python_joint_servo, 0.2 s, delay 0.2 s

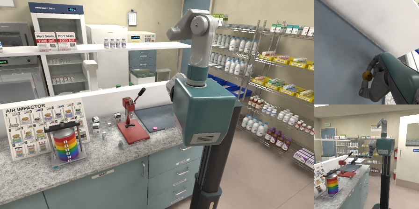R joints -46 25 83 61 60 -47 -19, -118 -744 29, 0 1 -100, 26 -96 -1, 13, tips 17 26 106, 18 65 108, 6 44 67, -10 41 60, -22 41 54. Torso joints 891. Base. Camera 302 597 789, -17 -88 -45, -99 16 5
arm.servo_j([-0.802, 0.438, 1.442, 1.068, 1.055, -0.823, -0.323])
arm.gripper.move(0.013)
arm.move_thumb(0.017, 0.026, 0.106)
arm.move_index(0.018, 0.065, 0.108)
arm.move_middle(0.006, 0.044, 0.067)
arm.move_ring(-0.010, 0.041, 0.060)
arm.move_little(-0.022, 0.041, 0.054)
torso.move(0.891)
base.move(0.000, 0.000, 0.000)

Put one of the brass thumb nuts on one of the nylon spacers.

arm.servo_j([-0.842, 0.301, 1.414, 1.433, 0.956, -0.921, -0.129])
arm.gripper.move(0.010)
arm.move_thumb(0.017, 0.027, 0.106)
arm.move_index(0.018, 0.061, 0.107)
arm.move_little(-0.021, 0.041, 0.054)
